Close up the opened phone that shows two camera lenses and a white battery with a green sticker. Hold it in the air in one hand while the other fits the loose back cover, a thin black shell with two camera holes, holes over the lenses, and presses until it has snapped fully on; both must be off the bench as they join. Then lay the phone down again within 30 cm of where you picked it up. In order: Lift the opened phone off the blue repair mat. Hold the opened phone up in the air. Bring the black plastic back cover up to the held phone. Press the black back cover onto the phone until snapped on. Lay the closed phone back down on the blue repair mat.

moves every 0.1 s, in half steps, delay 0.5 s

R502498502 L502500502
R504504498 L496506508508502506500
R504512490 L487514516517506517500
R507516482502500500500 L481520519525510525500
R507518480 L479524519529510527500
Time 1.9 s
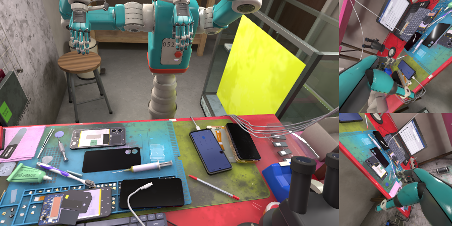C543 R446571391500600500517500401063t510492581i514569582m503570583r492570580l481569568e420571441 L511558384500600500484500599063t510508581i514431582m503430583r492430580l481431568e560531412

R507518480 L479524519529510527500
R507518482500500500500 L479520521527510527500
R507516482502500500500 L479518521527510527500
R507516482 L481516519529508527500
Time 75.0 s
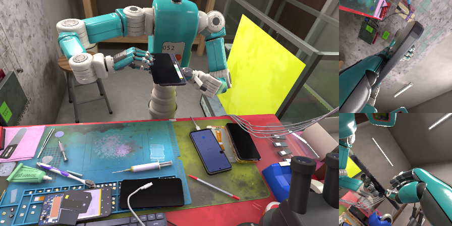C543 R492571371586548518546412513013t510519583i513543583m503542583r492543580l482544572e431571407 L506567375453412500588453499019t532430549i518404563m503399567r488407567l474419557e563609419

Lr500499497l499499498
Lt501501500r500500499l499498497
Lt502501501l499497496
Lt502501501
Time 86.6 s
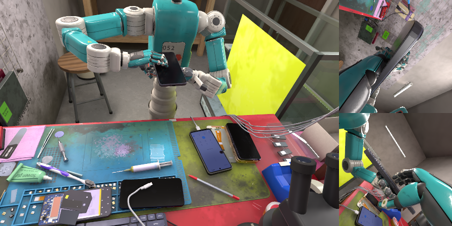C543 R499576375571569514567428515046t510499582i514556583m503554582r492558581l482563571e431568407 L506567375453412501588453500018t531430549i518405564m503399567r489405564l474422559e563609419

Ll500499499
hold
R490498502t500514501i500490500m500488500r500489500l500489502 Ll500499499
R468498497l500488501 Ll500499499
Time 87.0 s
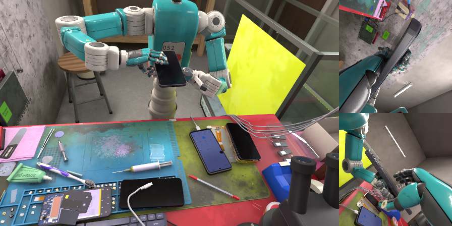C543 R498575375571569515568428515053t510499582i514562583m502561583r492563581l482563571e431568407 L506567375453412500588453499018t532430549i518405564m503399567r488404564l474423560e563609419

R456498491502502496500t500512500i500491500m500488500r500490499l500489500 Ll500499498
R456500485504502486500t500502500r500495499 Ll500499498
R471500483507500476500t500503500i500495500r500495500 Ll500498498
R487502484509500470500t501505499i500497499m500499499
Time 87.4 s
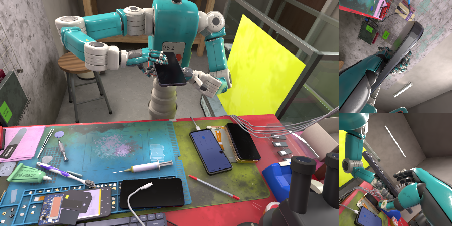C543 R497575375571569515568428515048t510502582i514560583m502560583r492561581l482560572e431568407 L506567375453412500588453499018t532430549i518405564m503399567r488404564l474421558e563609420

R499502484509500466500t500502500i500497500m500499500
R507502484509500466500i500499500
R511502484509502466500t500499500e521518477 Lr500501501l499501501
R512502486509502464500 Ll499502501
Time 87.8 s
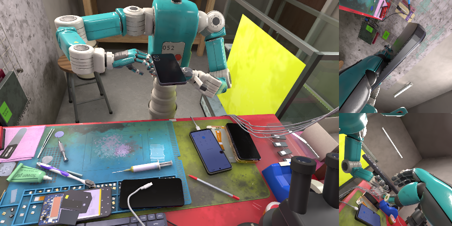C543 R489575372575564516563423513028t510512582i514551583m502548583r492551580l482549572e429569409 L506567375453412500588453499018t532430549i518405564m503399567r488404564l474419556e563609419

R514502488509500464500
R514502488511500466500
R514502486511500466500
R514502486509502464500
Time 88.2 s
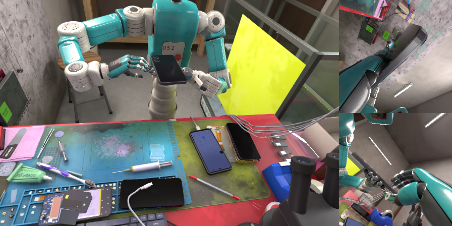C543 R489575368588543519542410507024t510514582i514548583m502547583r492548580l482549572e432573406 L506567375453412500588453499018t532430549i518405564m503399567r488404564l474417555e563609420

R520500493507502472500
R532500503 Ll501500501
R540498511
R542498513 Ll501501502
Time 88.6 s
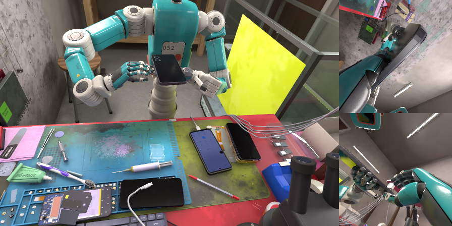C543 R492575365596517521518402500023t510514582i514548583m502547583r492548580l482549572e436577403 L506567375453412500588453499018t532430549i518405564m503399567r488405564l473419555e563609420

R534498511
hold
hold
Ll500501501
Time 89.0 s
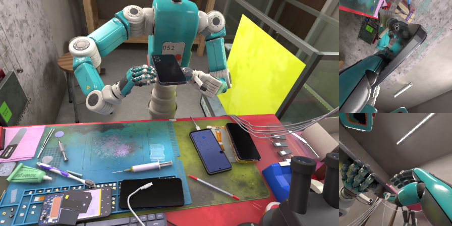C543 R497575363598501521502400495023t510514582i514548583m502547583r492548580l482549572e440582400 L506567375453412500588453499018t532430549i518405564m503399567r488405564l473418555e563609420

hold
Rt500505500i500494500m500495500r500494500l500495500
hold
Rt500505500i500494500m500494500r500494500l500495500 Ll500501501
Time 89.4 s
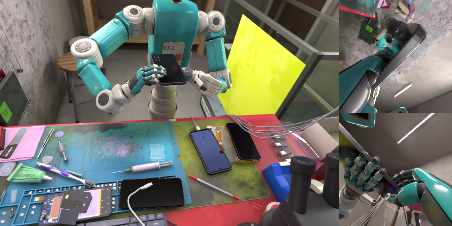C543 R502575365598501521502400495023t510514582i514548583m502547583r492548580l482549572e442583399 L506567375453412500588453499018t532430549i518405564m503399567r488405564l474419556e563609420

Rt500504500i500494500m500494500r500494500l500496500
Rt500504500i500494500m500494500r500494500l500496500
Rt500504500i500493500m500494500r500494500l500496500 Ll500501501
Rt499500500i500494499m500494499r500499499l500496500 Ll500501502
Rt500507498i500496498m500498499r500498499l500492500 Ll500500501
Rt502519492i499493496m501497497r501496499 Ll500500499
